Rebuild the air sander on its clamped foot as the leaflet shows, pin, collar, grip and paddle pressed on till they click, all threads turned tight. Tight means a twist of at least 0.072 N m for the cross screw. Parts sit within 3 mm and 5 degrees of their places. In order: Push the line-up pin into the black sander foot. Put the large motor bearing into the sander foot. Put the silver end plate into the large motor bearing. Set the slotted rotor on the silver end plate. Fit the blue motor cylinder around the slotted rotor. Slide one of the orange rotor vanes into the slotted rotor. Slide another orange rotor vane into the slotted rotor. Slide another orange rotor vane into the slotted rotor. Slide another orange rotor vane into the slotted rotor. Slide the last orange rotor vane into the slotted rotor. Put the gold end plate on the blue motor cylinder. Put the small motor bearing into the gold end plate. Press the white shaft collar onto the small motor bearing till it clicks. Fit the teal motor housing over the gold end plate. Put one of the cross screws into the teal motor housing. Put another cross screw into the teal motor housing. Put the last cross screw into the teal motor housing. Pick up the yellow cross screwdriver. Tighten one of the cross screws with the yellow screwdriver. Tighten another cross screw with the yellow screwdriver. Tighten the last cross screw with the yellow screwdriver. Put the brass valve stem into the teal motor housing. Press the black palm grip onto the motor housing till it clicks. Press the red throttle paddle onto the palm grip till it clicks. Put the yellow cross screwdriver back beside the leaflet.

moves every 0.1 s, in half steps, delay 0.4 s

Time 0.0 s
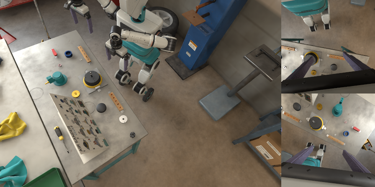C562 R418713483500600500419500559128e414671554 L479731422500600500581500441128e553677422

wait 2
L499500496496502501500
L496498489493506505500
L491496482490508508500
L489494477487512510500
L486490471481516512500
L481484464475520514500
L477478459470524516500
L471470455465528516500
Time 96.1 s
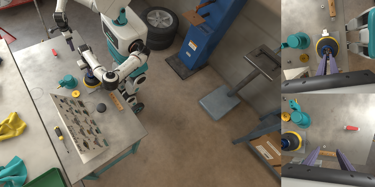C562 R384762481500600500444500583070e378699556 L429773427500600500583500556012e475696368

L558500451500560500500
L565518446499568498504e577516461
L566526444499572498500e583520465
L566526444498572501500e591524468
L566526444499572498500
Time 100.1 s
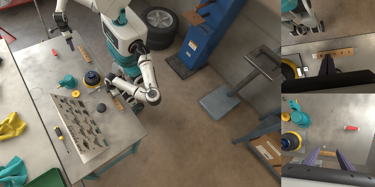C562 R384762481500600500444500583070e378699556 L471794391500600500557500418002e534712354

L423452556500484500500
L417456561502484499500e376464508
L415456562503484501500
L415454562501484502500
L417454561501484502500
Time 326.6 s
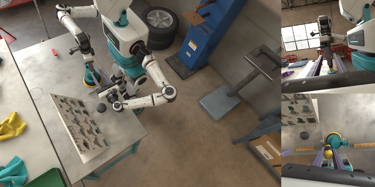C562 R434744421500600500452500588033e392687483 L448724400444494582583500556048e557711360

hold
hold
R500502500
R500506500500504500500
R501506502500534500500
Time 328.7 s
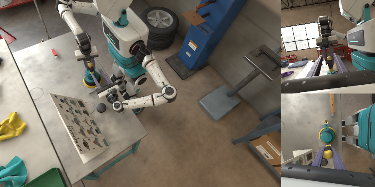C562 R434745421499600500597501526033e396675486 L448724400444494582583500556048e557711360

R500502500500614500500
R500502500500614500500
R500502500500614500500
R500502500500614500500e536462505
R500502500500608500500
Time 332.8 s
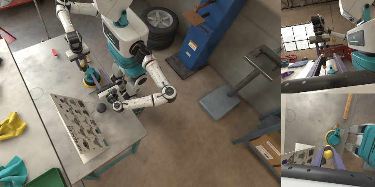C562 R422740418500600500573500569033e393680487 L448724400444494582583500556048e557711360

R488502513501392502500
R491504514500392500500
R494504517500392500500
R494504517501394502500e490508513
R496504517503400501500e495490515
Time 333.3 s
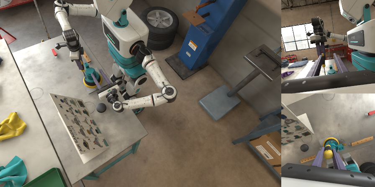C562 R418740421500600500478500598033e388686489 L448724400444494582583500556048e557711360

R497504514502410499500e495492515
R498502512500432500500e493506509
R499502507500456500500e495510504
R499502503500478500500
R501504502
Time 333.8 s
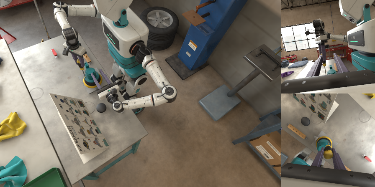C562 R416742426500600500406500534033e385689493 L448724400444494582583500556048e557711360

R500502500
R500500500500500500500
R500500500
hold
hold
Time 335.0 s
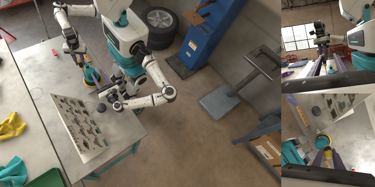C562 R415743427500600500400500497033e384691494 L448724400444494582583500556048e557711360

hold
R500504500500532500500
R500504500500568500500
R500504500500590500500
R500504500500602500500
R500504500500608500500e504480505
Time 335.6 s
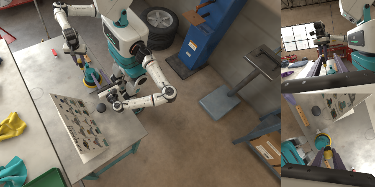C562 R416744427500600500400500500033e384691494 L448724400444494582583500556048e557711360

R500504500500610500500
R502504499500610500500
R502504499500608500500e507476506
R502504499500608500500
R502504499500608500500
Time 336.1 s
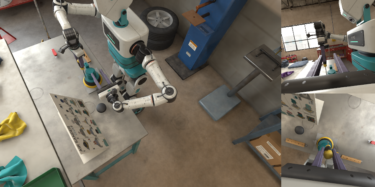C562 R416744428500600500439500579033e385687495 L448724400444494582583500556048e557711360

R500504500500610500500
R500504500499610498500e509476507
R500504500500608500500
R502504499500608500500
R502504499500608500500
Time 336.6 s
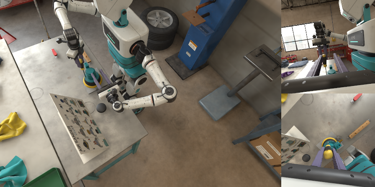C562 R416744427499600500537500593033e387681496 L448724400444494582583500556048e557711360

R501504497500608500500e515472505
R499504498500610500500
R499504498500610500500
R500504500500608500500
R500504500498608501500e523468504
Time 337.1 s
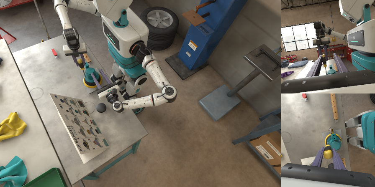C562 R416744427500600500599500516033e389675497 L448724400444494582583500556048e557711360

R500504500498608501500
R499504498500608500500
R499504498500610500500
R500504500500610500500
R500504500501608502500e536464499
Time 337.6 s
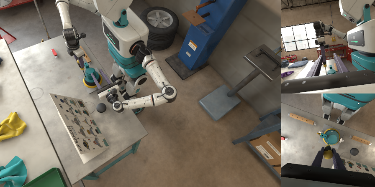C562 R416744427500600500564500423033e395667499 L448724400444494582583500556048e557711360

R500504500501606502500
R500504500500596500500
R500504500500576500500
R500504500500544500500
hold
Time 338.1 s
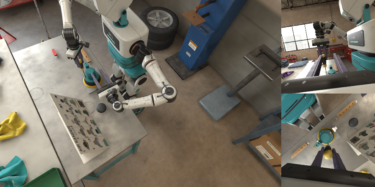C562 R415744427500600500467500406033e402658499 L448724400444494582583500556048e557711360

hold
R500500500500498500500
R500496500500490500500
R502494499500462500500
R502496499500432500500
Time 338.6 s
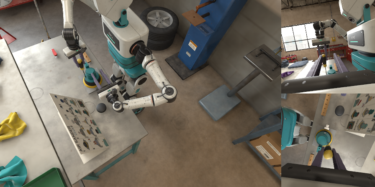C562 R415744427500600500428500431033e407654498 L448724400444494582583500556048e557711360

R500500500500408500500
R499500498498394501500
R501500497498388501500
R502500499500386500500e474528500
R500500500500386500500
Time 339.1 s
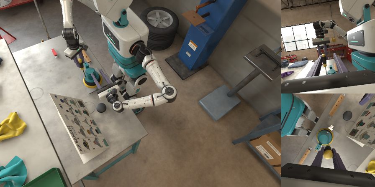C562 R416744427500600500458501409033e405656499 L448724400444494582583500556048e557711360

R500500500500388500500
R501500502500388500500
R501500502500386500500
R502500499500386500500e483526496
R502500499500388500500
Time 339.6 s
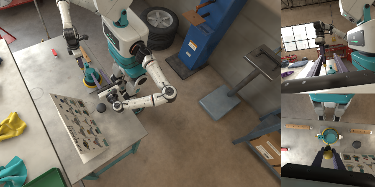C562 R416744427500600500560500420033e396664499 L448724400444494582583500556048e557711360

R500500500500388500500
R501500502500386500500
R501500502502386499500
R501500502502386499500e490522496
R500500500500386500500
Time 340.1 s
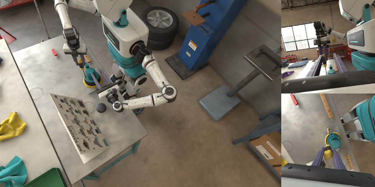C562 R416744427500600500599500515033e391673498 L448724400444494582583500556048e557711360

R500500500500386500500
R498500501500386500500
R498500501500388500500
R500500500500388500500e496518495
R500500500500388500500
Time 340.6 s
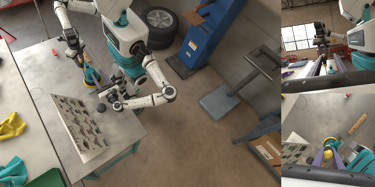C562 R416744427500600500532500595033e387680497 L448724400444494582583500556048e557711360

R500500500500400500500
R498498501501420502500
R500500500501454502500
R500500500500484500500
R500500500
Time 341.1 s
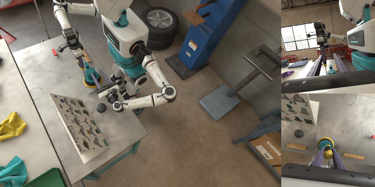C562 R416744428500600500433501574033e385687496 L448724400444494582583500556048e557711360

hold
hold
R500504500
R500506500500506500500
R500504500500532500500
R500504500500562500500
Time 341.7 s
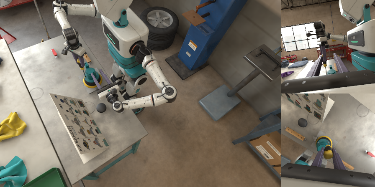C562 R416744428500600500414500552033e384689495 L448724400444494582583500556048e557711360

R500504500500584500500e504480505
R500502500500594500500
R500502500500576500500
R500502500500548500500
R500502500500536500500
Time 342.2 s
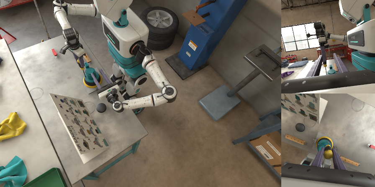C562 R416744428500600500429500571033e384688495 L448724400444494582583500556048e557711360

R500502500500534500500
R500502500500534500500
R500502500500534500500
R500502500500534500500
R500502500500534500500
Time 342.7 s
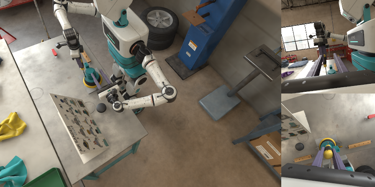C562 R416744428500600500484500599033e385684496 L448724400444494582583500556048e557711360

R500502500500534500500
R500502500500534500500
R500502500500534500500e505488502
R500502500500540500500
R502502499500564500500
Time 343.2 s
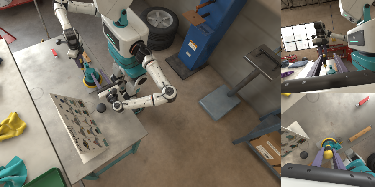C562 R416744428500600500517500599033e386683496 L448724400444494582583500556048e557711360

R502502499500590500500
R502502499500602500500
R500502500500600500500e512474504
R500502500500576500500
R500502500500548500500
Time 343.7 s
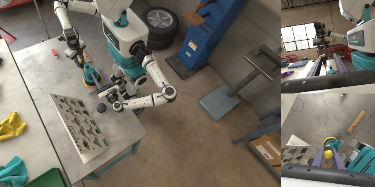C562 R416744428500600500557500582033e387680497 L448724400444494582583500556048e557711360

R500502500500536500500
R500502500500534500500
R500502500500534500500
R499502498500538500500
R499502498500564500500
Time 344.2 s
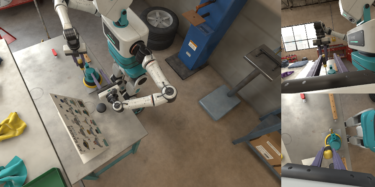C562 R416744427500600500598500519033e389675498 L448724400444494582583500556048e557711360

R499502498500586500500e516474502
R500502500500572500500
R502504499500548500500
R502502499500536500500
R500502500500534500500
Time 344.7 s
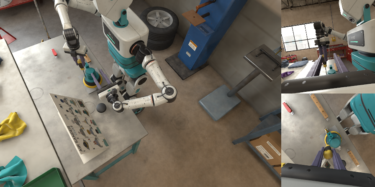C562 R416744427500600500597500477033e391672498 L448724400444494582583500556048e557711360

R500504500500534500500
R500504500500534500500
R500504500500534500500
R500504500500534500500
R500504500500534500500
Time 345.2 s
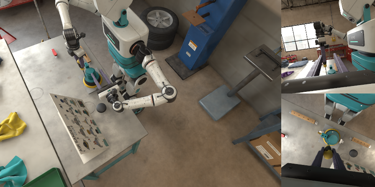C562 R416744427500600500574500432033e394668498 L448724400444494582583500556048e557711360

R500504500500534500500
R499504498500534500500
R499504498500538500500
R500504500500564500500e520478501
R500504500500590500500
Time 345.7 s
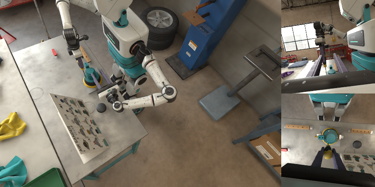C562 R416744427500600500547500412033e395665499 L448724400444494582583500556048e557711360

R500504500500602500500
R500504500500602500500
R500504500500590500500
R500504500501574502500
R500504500501544502500
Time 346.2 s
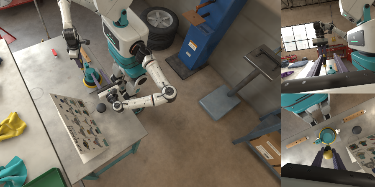C562 R416744427500600500494500400033e400661499 L448724400444494582583500556048e557711360

hold
hold
R500498500500496500500
R500496500500490500500
R500496500500462500500
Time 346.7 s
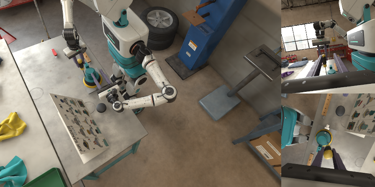C562 R416744427500600500428500431033e406655498 L448724400444494582583500556048e557711360

R500496500500432500500
R499498498500408500500
R499500498500394500500
R502500499500388500500e472526500
R503500501500386500500
